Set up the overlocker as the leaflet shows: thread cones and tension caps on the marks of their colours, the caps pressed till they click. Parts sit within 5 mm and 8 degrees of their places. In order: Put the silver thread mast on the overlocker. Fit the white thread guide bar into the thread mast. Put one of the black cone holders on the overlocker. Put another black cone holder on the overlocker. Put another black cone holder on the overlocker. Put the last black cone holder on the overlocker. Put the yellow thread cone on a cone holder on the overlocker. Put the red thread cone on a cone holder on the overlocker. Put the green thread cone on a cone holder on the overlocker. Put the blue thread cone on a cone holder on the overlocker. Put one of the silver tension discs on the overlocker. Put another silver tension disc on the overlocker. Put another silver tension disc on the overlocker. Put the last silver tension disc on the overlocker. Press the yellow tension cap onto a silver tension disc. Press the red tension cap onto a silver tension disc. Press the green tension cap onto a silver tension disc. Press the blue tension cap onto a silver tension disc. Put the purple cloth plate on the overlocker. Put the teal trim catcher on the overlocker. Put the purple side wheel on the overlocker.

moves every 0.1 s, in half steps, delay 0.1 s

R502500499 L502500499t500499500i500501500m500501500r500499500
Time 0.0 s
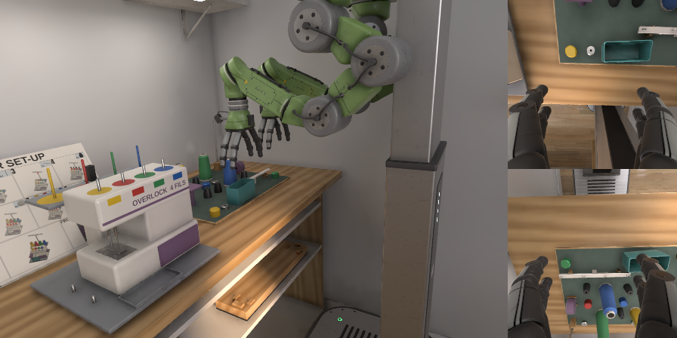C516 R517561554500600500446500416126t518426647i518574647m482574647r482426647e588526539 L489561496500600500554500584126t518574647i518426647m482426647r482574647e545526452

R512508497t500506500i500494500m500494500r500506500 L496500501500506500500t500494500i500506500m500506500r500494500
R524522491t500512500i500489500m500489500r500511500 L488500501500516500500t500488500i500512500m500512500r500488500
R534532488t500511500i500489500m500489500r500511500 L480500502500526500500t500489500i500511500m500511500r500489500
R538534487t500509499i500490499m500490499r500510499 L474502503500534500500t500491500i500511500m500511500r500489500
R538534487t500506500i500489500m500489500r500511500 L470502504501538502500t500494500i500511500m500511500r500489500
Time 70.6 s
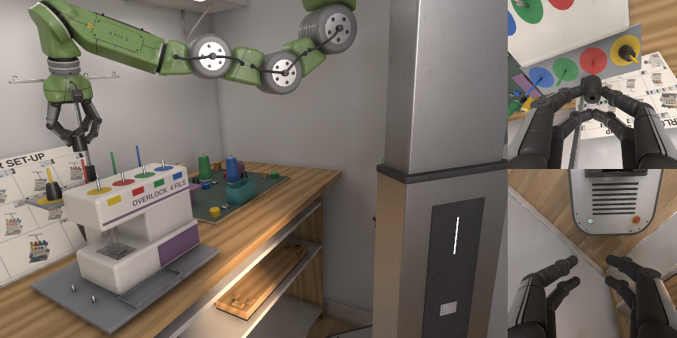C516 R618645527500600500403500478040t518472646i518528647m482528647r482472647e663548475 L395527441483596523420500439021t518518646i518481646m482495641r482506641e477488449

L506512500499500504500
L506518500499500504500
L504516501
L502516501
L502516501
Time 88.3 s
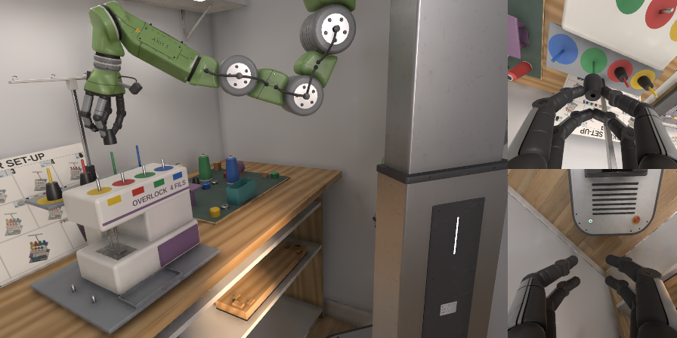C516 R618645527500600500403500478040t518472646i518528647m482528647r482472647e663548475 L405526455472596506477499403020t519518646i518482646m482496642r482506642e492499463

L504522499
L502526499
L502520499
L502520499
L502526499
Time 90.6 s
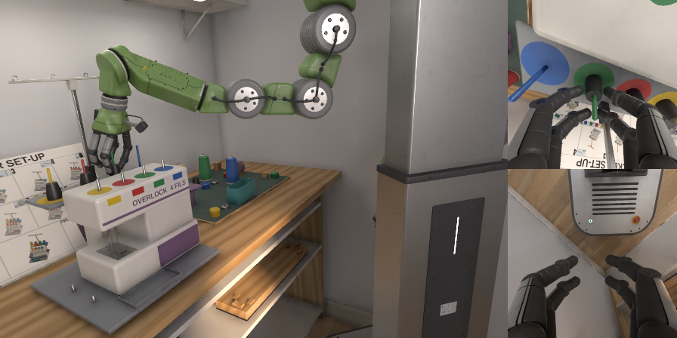C516 R618645527500600500403500478040t518472646i518528647m482528647r482472647e663548475 L405549455472596506477499403035t518527647i518476647m482486644r482516644e495513463

Lt500502500m500487502r500511502
Lt500498500m500493501r500506501
Lm500496501
Lr500502501
hold
L502494499m500499500r500501500
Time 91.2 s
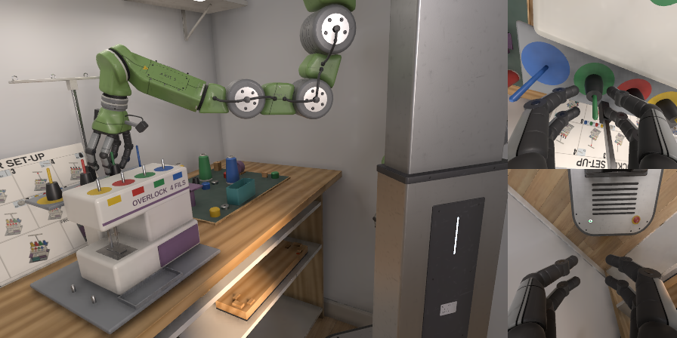C516 R618645527500600500403500478040t518472646i518528647m482528647r482472647e663548475 L405549455472596506477499403040t518528647i518472647m482473646r482527647e495513463

L502470501
L505442503500502500500
L516418518500508500500
L529414537499516496500
L545436562496526495500
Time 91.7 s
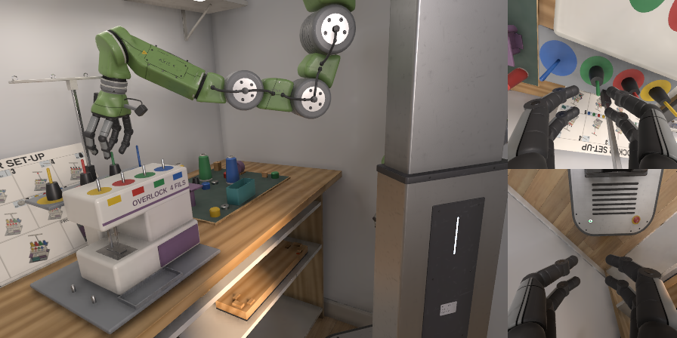C516 R618645526500600500403500478040t518472646i518528647m482528647r482472647e663548475 L408535459472596507472499404040t518528647i518472647m482472646r482528646e495506465

L557464582496534495500
L564488594496538493500
L567496595498540492500
Re500498500 L566502593498540492500e534512532
L564502594498540494500e530518531
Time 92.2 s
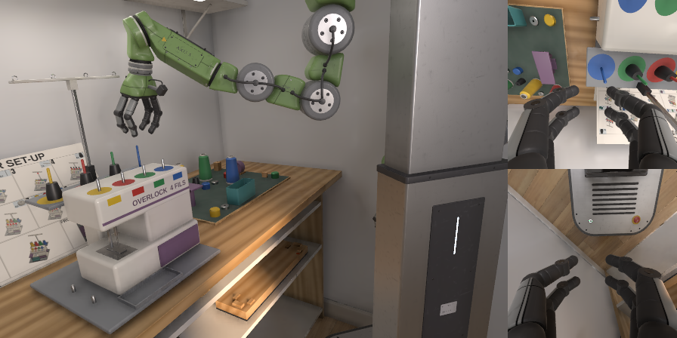C516 R618645527500600500403500478040t518472646i518528647m482528647r482472647e663548475 L422530479478597511446498416040t518528647i518472647m482472646r482528646e503504472

Re500500500 L559508596500540494500e524520533
L553512597500540494500
L548518601500540494500
L542524602501542496500
L534532605503542497500
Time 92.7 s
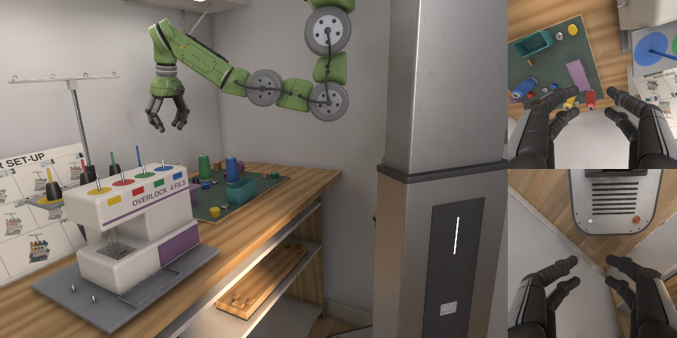C516 R618645527500600500403500478040t518472646i518528647m482528647r482472647e663548475 L436534506488598516418499443040t518528647i518472647m482472646r482528646e510509482

L528536604503540497500
L517540603503538497500
L510546601504536499500e488518539
L504552601506534500500
L498554601506534500500
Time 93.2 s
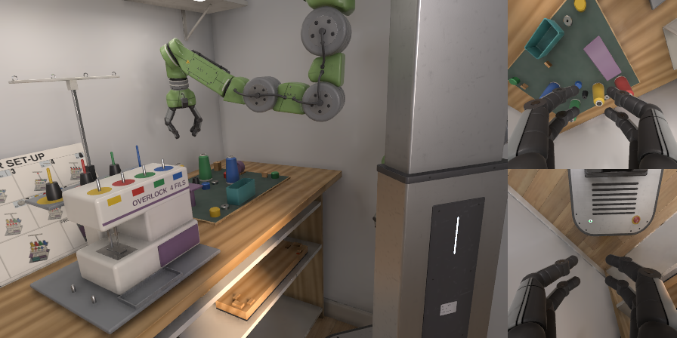C516 R618645527500600500403500478040t518472646i518528647m482528647r482472647e663548475 L440545534496598521403502474040t518528647i518472647m482472646r482528646e508514492

L495554597504534501500
L492556596505532503500
L493558598507532502500
L493556598509532504500
L495556597509532504500
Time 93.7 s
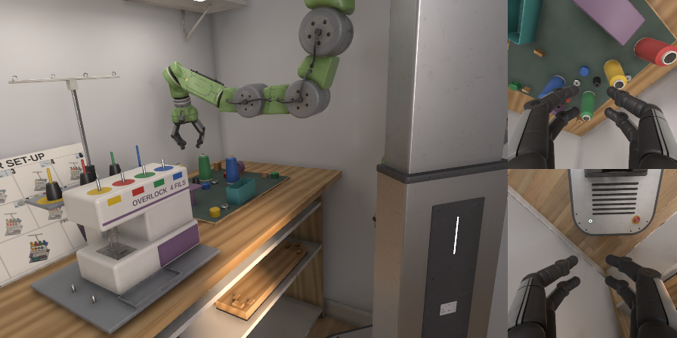C516 R618645527500600500403500478040t518472646i518528647m482528647r482472647e663548475 L438560560504597525400503504040t518528647i518472647m482472646r482528646e500518504

L493558591507530504500
L495570570507522504500
L496582545505514505500
L499576519
L499554504503502503500
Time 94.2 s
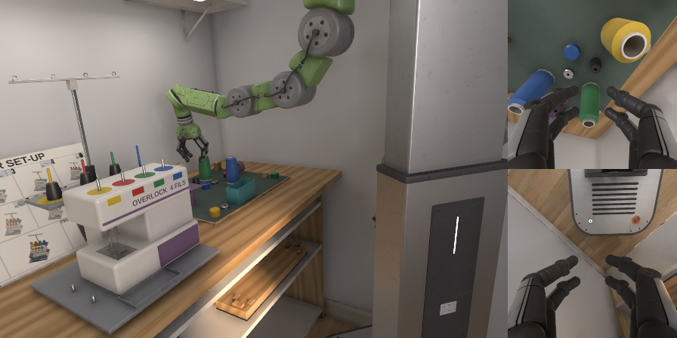C516 R618646527500600500403500478040t518472646i518528647m482528647r482472647e664548475 L437577576508596527402502522040t518528647i518472647m482472646r482528646e495519512

L501534496
L501516496
L501504498
hold
hold
